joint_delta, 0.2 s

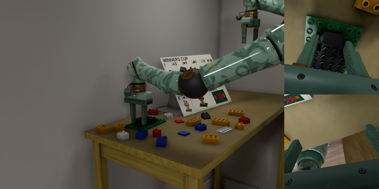R joints 123 49 -91 75 -134 141 153, 543 -361 1134, 0 0 -100, 0 -100 0, 110. L joints 64 32 -34 58 88 -123 -29, 607 375 829, 0 0 -100, 98 19 0, 43. Torso joints 276. Base. Camera -168 1009 1134, 75 -63 -19, -65 -76 -2

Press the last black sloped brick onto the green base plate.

R499500500500500500500500 L507506501520528466532500
